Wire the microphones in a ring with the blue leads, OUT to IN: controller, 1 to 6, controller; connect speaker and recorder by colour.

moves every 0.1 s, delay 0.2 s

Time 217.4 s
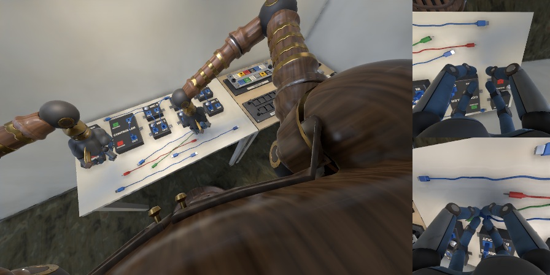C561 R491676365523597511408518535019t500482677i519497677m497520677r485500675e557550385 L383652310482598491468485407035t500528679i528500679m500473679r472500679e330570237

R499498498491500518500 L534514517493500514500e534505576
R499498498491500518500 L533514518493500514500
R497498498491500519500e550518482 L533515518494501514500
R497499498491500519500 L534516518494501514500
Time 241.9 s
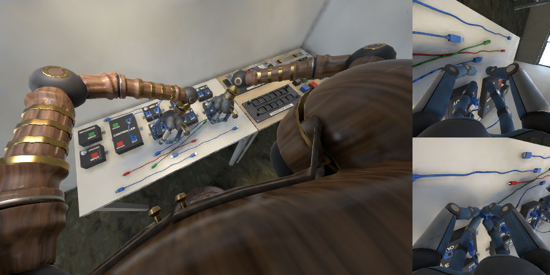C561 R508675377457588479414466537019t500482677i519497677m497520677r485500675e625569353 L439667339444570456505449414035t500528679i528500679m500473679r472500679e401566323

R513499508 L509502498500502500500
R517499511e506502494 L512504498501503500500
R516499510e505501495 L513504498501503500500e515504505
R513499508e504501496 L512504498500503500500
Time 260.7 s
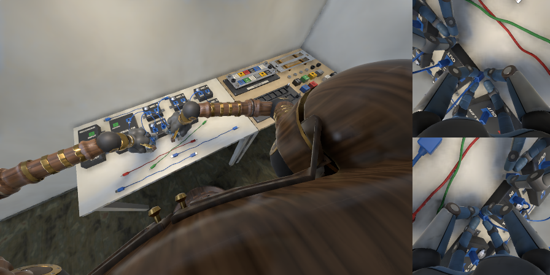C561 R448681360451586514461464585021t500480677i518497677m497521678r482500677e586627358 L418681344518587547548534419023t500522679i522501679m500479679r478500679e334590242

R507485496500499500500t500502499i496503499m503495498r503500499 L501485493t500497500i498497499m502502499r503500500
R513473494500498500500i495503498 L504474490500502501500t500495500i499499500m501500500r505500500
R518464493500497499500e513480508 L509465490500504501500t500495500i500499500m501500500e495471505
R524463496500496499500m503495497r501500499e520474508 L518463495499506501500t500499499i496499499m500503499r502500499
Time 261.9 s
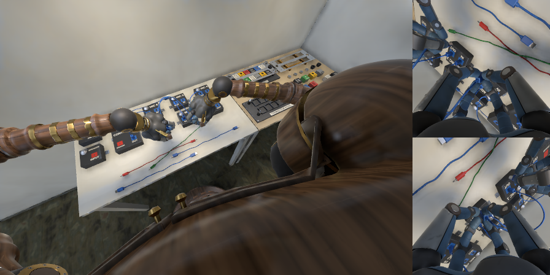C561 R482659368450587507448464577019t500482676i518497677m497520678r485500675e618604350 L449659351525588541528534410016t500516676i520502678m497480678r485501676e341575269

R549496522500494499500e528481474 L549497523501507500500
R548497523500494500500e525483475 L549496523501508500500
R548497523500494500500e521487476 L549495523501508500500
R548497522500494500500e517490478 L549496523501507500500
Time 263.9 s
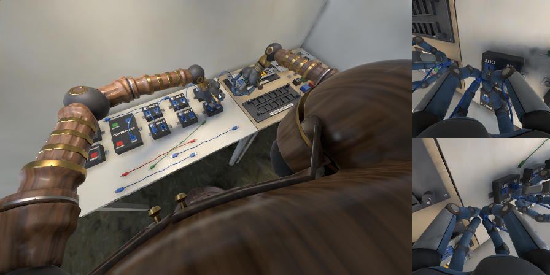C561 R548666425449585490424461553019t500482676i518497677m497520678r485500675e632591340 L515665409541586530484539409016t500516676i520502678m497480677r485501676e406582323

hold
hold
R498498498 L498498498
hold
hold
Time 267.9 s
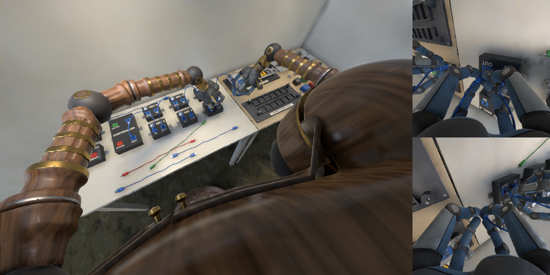C561 R547666425449586490424461553019t500482676i518497677m497520678r485500675e632591340 L514669409543586526479537410016t500516676i520502678m497480677r485501676e407586323

L501501499497500506500
L501500499497500506500
L500500500497500505500e518491506
L500499499498500503500
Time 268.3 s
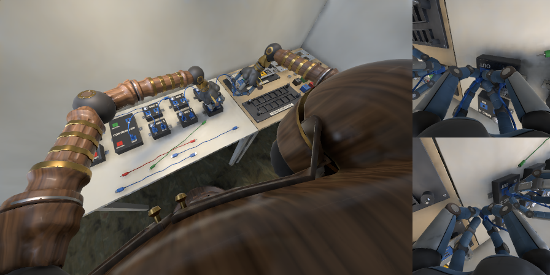C561 R548666425449586490424461553019t500482676i518497677m497520678r485500675e632591340 L515671409540589523477534409016t500516676i520502678m497480677r486501676e411586324

hold
L499499498500500501500
hold
hold
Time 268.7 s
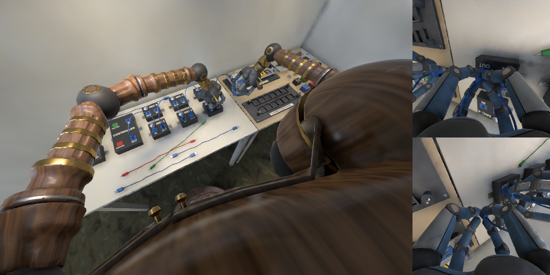C561 R547666425449585490424461553019t500482676i518497677m497520678r485500675e632592340 L515671409536591520476530408016t500516676i519502677m497480677r486501675e414583325

hold
hold
hold
hold
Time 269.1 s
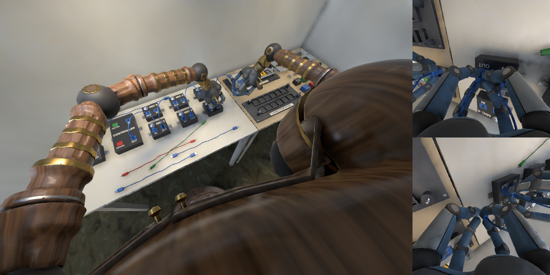C561 R547666425449586490424461553019t500482676i518497677m497520678r485500675e632591340 L515671409535591520475529408016t500515676i519503677m497480677r486501675e414583325

hold
hold
hold
hold
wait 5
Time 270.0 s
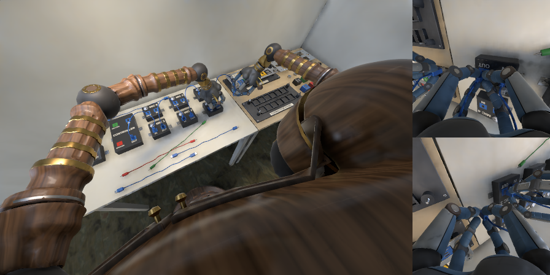C561 R547666425449585490424461553019t500482676i518497677m497520678r485500675e632592340 L515671409535591520475529408016t500515676i519503677m497480677r486501675e414583325

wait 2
L500500499t500497499i492497496m503508496r504499498
L500501499t500490495i481497490m503519490r514499492
L500502498t500483490i471497481m503530481r524500483
L500504498t500483489i469497479m503531479r526500482
L500505499r525500482
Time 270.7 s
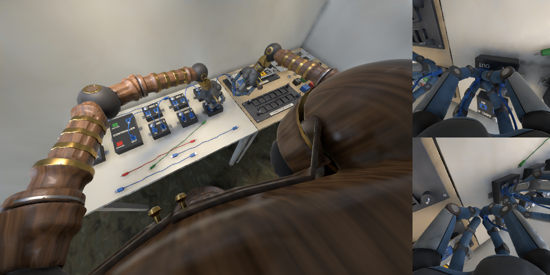C561 R547666425449586490424461553019t500482676i518497677m497520678r485500675e632592340 L515671409535591520475530408013t500513675i518503677m497481677r488500675e415583325

L501505499m504529480r525500482
L502505498
L501506498
L501508498
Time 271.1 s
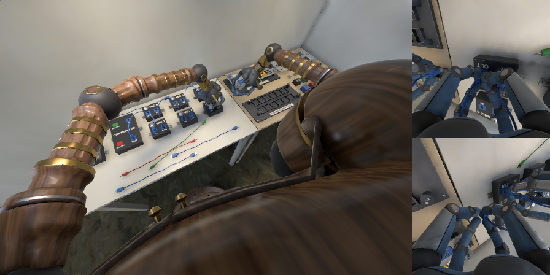C561 R548666425449586490424461553019t500482676i518497677m497520678r485500675e632592340 L514673409535592520475530408007t500510674i517505676m496484676r489500674e415584325

L502509498
L502509498
L502509498
L502508498
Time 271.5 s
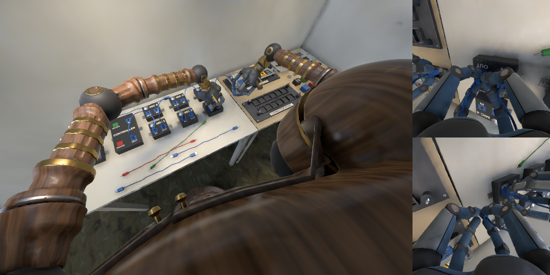C561 R548666425449586490424461553019t500482676i518497677m497520678r485500675e632592340 L514673410535591520475530408006t500510673i516505676m496484676r490500674e415585326

hold
hold
hold
hold
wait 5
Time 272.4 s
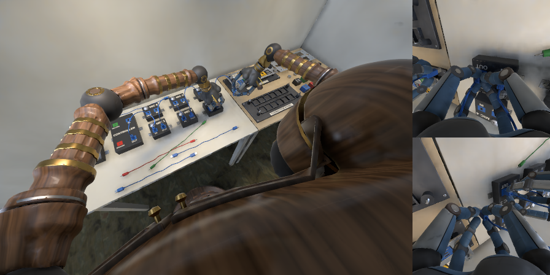C561 R548666425449586490424461553019t500482676i518497677m497520678r485500675e632592340 L514674410535591520475530408005t500509673i516505676m496484676r490500674e415585326

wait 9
L502504498
L502502498
L502501498
L502499498i471496480m504528481r524500483
L501500497t500493495i479496487m504520487r516500489
L500501497t500506501i495496497m504504497r499500499
L500502497t500514505i507496503m504492503r487500505
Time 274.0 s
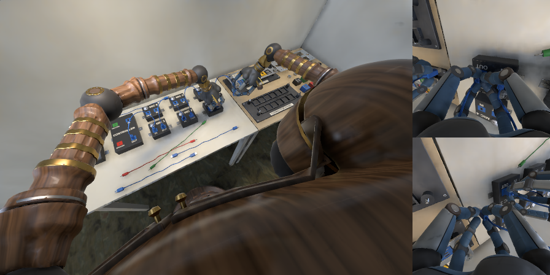C561 R548666425449586490424461553019t500482676i518497677m497520678r485500675e632592340 L514674409535592520475529408005t500510673i516505676m496485676r489500674e415585325

Lt500514505i509496503m504490503r486500505
Lt500510504i510495503m505490504r487500505
Lt500507503i508495502m504492502r494500502
Lt500507504i502498501m501498501r495500502
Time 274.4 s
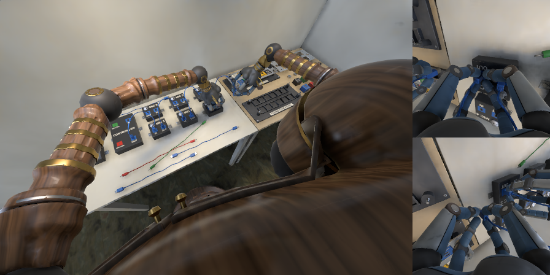C561 R547665425449586490424461553019t500482676i518497677m497520678r485500675e632591340 L514675409535591520475530408020t500519676i521503678m497479678r481500677e415586325

Lt500508504i499500500m500501500r495500502
Lt500509504r495500502
Lt500509504r495501502
Lt500510504r495501502
Lt500510504r495501502
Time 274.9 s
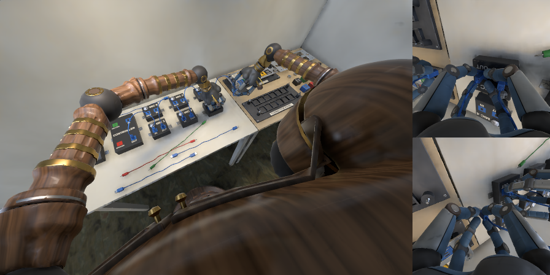C561 R547666425449586490424461553019t500482676i518497677m497520678r485500675e632592340 L514674409535591520475530408028t500522677i526500679m501474679r476500678e415585325

Lt500511504r495501502
L499500498t500511504
L499495498t500514504i502500499m499498499r492500502
L499486497499500501500t500513504
L499474498498500502500i502500500m500498500r499500500e505482504
L499458499497500505500t500497499r503500499
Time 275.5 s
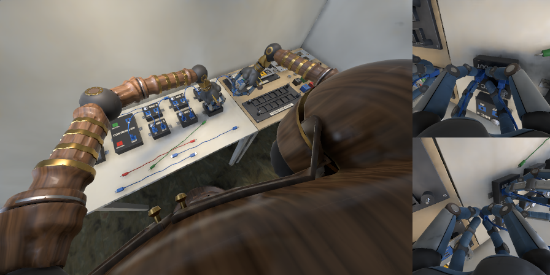C561 R547666425449585490424461553019t500482676i518497677m497520678r485500675e632592340 L514673409535591520475530408035t500529680i526500679m500474679r472500680e415585325

L499448499496500507500t500492497
L498443499495500508500t500492497e520465507
L494442500494500508500e522464506
L483450504496499505500e508472503
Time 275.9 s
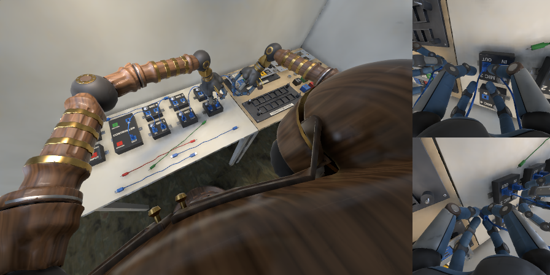C561 R547665425449585490424461553019t500482676i518497677m497520678r485500675e632591340 L514657409529594516474524407041t500533680i528500679m500472679r471500680e417574327

R499499499 L470462507498498501500t500499500e489482497
R496497501 L455476510501498496500e468496493
R493494505 L445485513503497491500e454506489
R488491510 L440493515504496489500e449512484
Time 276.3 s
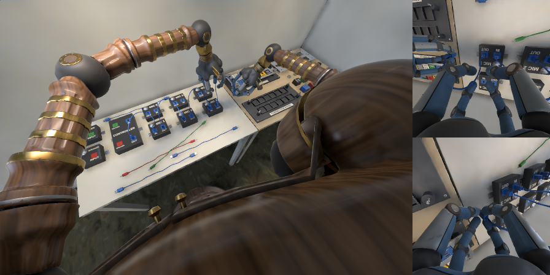C561 R547666425449585490425461553019t500482676i518497677m497520678r485500675e631592340 L506637410522597511474517405037t500528679i528500679m500472679r472500679e416561328

R485488514 L440495516504496488500e453519482
R481486518 L447502514504497489500e461523482
R479486520 L456512512504498491500e472524485
R475490517 L469525510502498494500e487528491
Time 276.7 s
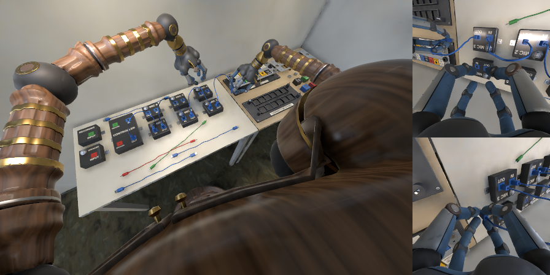C561 R543663429449586489424462553019t500482676i518497677m497520678r485500675e628590345 L482632417536592518482526405036t500528679i528500679m500472679r472500679e394565320

R472492515501499499500 L479534509501499496500e498527496
R469496511 L489541506
R467500507500499499500 L494544504
R465503505500498498500e472499522 L498539501
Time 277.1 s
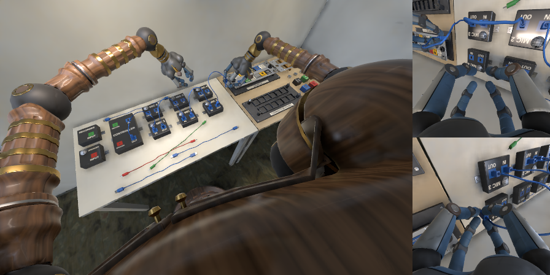C561 R532658438450586489424462552019t500482676i518497677m497520678r485500675e620587355 L468642423545587522487530406036t500528679i528500679m500472679r472500679e386575315

R464504504500498498500e471498522 L499529500
R465504504500498498500e470499521 L499518499
R466504504 L500509499
R471505503500499499500 L500502498
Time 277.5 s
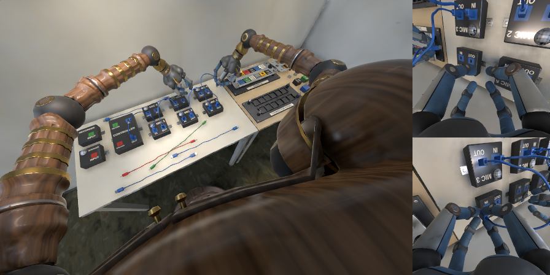C561 R517660441452587487421464551019t500482676i518497677m497520678r485500675e609586363 L466659425545587522487530406036t500528679i528500679m500472679r472500679e389585315

R477506502500499499500
R485506501
R491506500
R497504499
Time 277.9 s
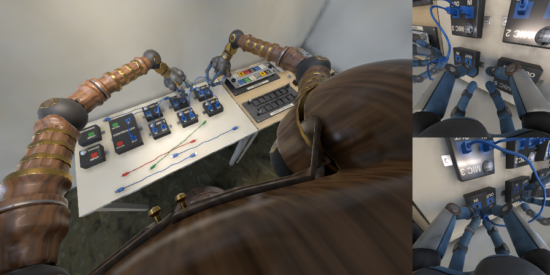C561 R505663443454588485420466549019t500482676i518497677m497520678r485500675e599587369 L466662425545587522487531406036t500528679i528500679m500472679r472500679e389586315

R499501499
hold
hold
R500498498500500499500
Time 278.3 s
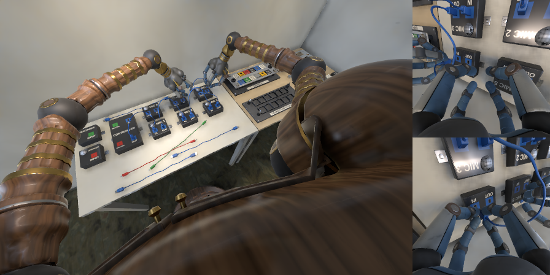C561 R502665443454588486420466549019t500482676i518497677m497520678r485500675e597588370 L466662425545587522487531406036t500528679i528500679m500472679r472500679e389586315

hold
R499499499
hold
hold
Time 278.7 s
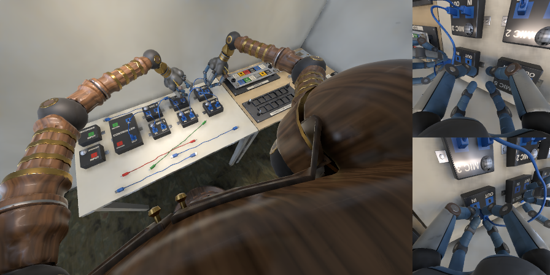C561 R503665443455588486419467549019t500482676i518497677m497520678r485500675e597588370 L466661425545587522487531406036t500528679i528500679m500472679r472500679e389586315

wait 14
R500502498500497500500
R499505499500495500500
R498509499500493500500 L500499499
R499510499501492500500e484504507
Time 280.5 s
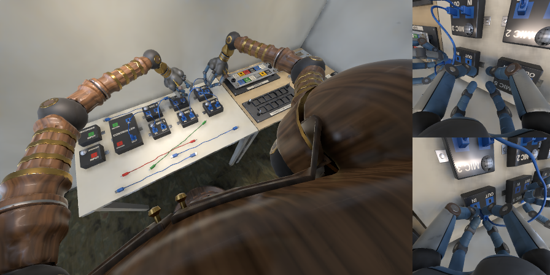C561 R503665443455588485418467547019t500482676i518497677m497520678r485500675e596588370 L466661425545587522487531406036t500528679i528500679m500472679r472500679e389586315

R499508499501495500500e488502505
R499504499501498500500
R500502498501499498500
R500502499502500496500
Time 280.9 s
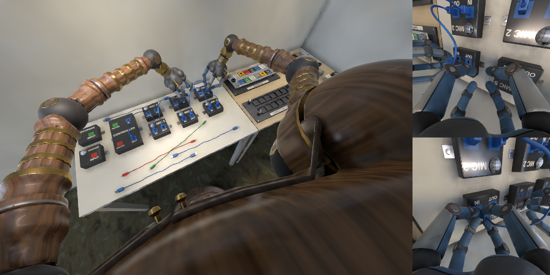C561 R502670443457588481414466539019t500482676i518497677m497520678r485500675e592590372 L466662425545587522487531406036t500528679i528500679m500472679r472500679e390586315

R500501499502500495500
R500499499502500496500
R500499499
hold
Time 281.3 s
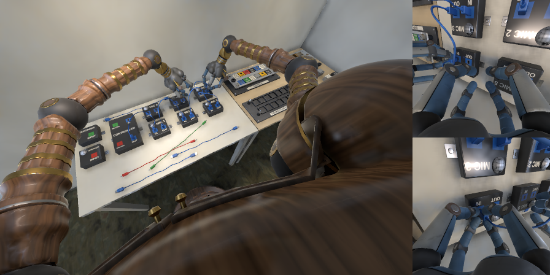C561 R502671444461590482413470538019t500482676i518497677m497520678r485500675e591589373 L466662425545587522487531406036t500528679i528500679m500472679r472500679e389586315

hold
hold
hold
hold
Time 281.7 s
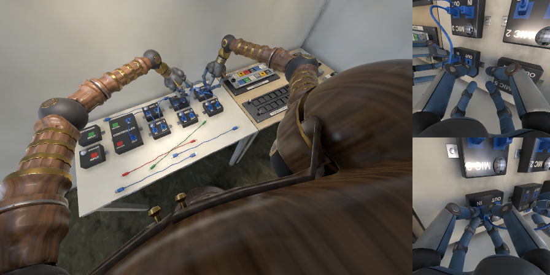C561 R502671444462591483412471538019t500482676i518497677m497520678r485500675e591588373 L466662425545587522487531406036t500528679i528500679m500472679r472500679e390586315

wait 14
R499500498
R499501498t500506497i487503493m503487493r508500496
R499502498t500514492i476503485m503476485r519500488
R499503498t500518489i470503479m503469479r525500483
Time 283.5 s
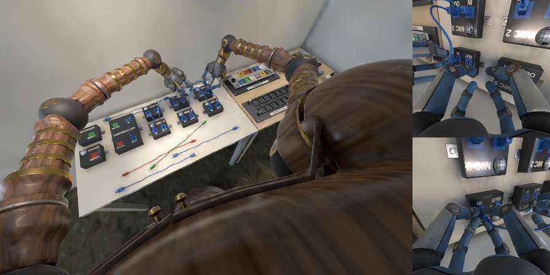C561 R502671444462591483412471538019t500482676i518497677m497520678r485500675e591588373 L466662425545587522487531406036t500528679i528500679m500472679r472500679e390586315

R499504498t500513491r522500484
R499506497
R498507496i473506481
R497508496m505474482
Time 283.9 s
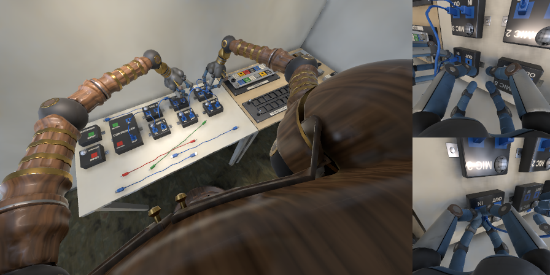C561 R502672444462591484412470538007t500489673i515494675m496516675r490500673e591589373 L466662425545587522487531406036t500528679i528500679m500472679r472500679e390586315

R497508496
R498508496i473507482r521499485
R498510496t500510493i473506481m504474482
hold
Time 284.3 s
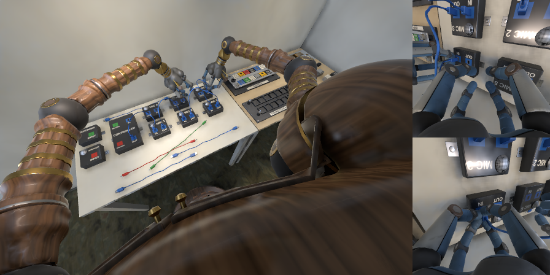C561 R502673444462591484412470538006t500490672i515494675m496516675r490500673e591590373 L466662425545587522487531406036t500528679i528500679m500472679r472500679e390587316

R497510496
hold
R498509495
hold
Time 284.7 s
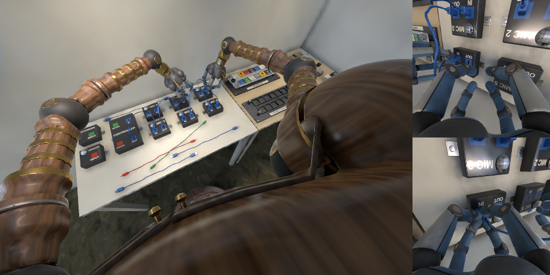C561 R502674445462591484412470538006t500490672i515493674m496515674r490501672e590590373 L466662425545587522487531406036t500528679i528500679m500472679r472500679e390587316

hold
R496509495
R495509494
R495510494
R495511494i473507482
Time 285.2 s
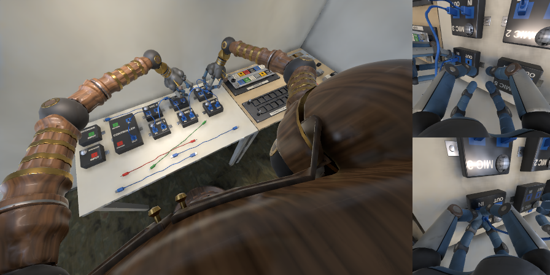C561 R502674445462591484412470538005t500490672i515493674m496515674r490501672e590590373 L466662425545587522487531406036t500528679i528500679m500472679r472500679e390587316

R496511494
R496512494
hold
hold
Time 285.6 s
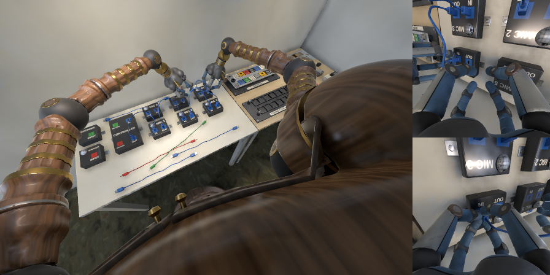C561 R502674445462591484412470538005t500490672i515493674m496515674r490501672e590590373 L466662425545587522487531406036t500528679i528500679m500472679r472500679e390587316

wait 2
R497506495
R497503495
R497501495r521499485e494499503
R497499495t500507495i479504487m504480487r516500489
